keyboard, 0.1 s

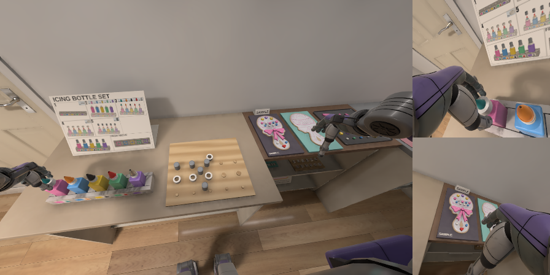R 394 367 312, 0 100 0, 34 0 94, 96, tips 15 -12 123, 21 106 124, 4 106 125, -13 107 122. L -587 490 213, 1 100 -1, 71 -1 -71, 40, tips 15 -19 125, 24 -74 126, 6 -74 125, -10 -40 66. Base. Camera 1429, 0 75 66, 100 0 0

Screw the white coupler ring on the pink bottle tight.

L> s1 q11
